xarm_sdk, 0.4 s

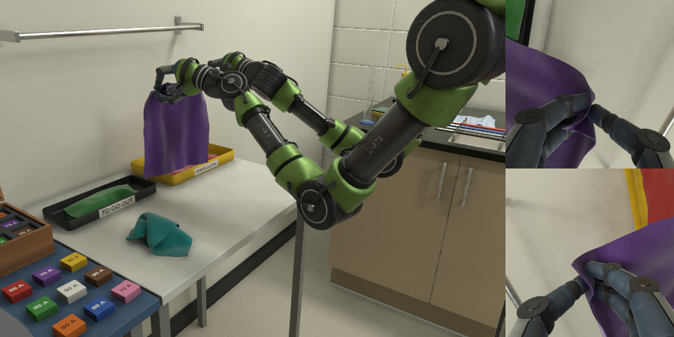R 804 -77 326, 92 -1 -38, -37 22 -90, 0, tips 0 -4 146, 12 4 147, -12 4 147. L 805 106 327, 92 -1 -39, 38 21 90, 0, tips 0 6 143, 12 -6 146, -12 -7 145. Base. Camera -14 890 549, 51 -77 -37, -83 -56 2
right.set_servo_cartesian([803.8, -77.0, 326.2, -113.0, 11.4, -95.3])
right.set_gripper_position(0)
right.move_thumb(0.0, -3.6, 145.7)
right.move_index(11.5, 4.4, 146.6)
right.move_middle(-11.5, 4.3, 146.9)
left.set_servo_cartesian([804.8, 106.2, 326.6, 113.1, 11.6, 94.5])
left.set_gripper_position(0)
left.move_thumb(0.0, 5.9, 143.3)
left.move_index(11.5, -6.5, 145.8)
left.move_middle(-11.5, -6.8, 145.2)
base.move(0.0, 0.0, 0.0)

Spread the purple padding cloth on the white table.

right.set_servo_cartesian([820.6, -77.6, 279.1, -116.2, 10.6, -95.6])
right.move_thumb(0.0, 27.7, 123.1)
right.move_index(11.5, -20.8, 131.9)
right.move_middle(-11.5, -21.3, 131.2)
left.set_servo_cartesian([821.8, 106.7, 279.3, 116.0, 10.5, 94.8])
left.move_thumb(0.0, -19.3, 127.2)
left.move_index(11.5, 16.1, 133.9)
left.move_middle(-11.5, 14.3, 133.9)
